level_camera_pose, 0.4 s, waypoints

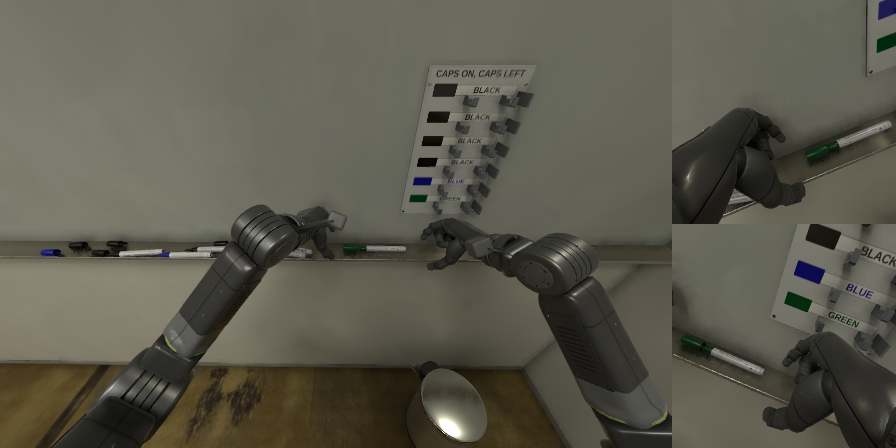R 215 354 383, -38 86 34, 0 -37 93, 40, tips 15 9 125, 16 85 126, 6 43 74, -10 40 66, -21 39 60. L -13 340 401, 38 88 27, -1 29 -96, 40, tips 15 -9 125, 16 -85 126, 6 -44 75, -10 -41 66, -22 -39 59. Base. Head 0 21. Camera 1205, 0 59 81, 100 0 0
R554588346462586534500463593040t500500500i500500500m500500500r500500500l500500500 L497585350538588527499529404040t500500500i500500500m500500500r500500500l500500500 B500500500 E500500

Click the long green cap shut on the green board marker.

R549596348470594519501481598039m500500499 L500596349530594518499520402040
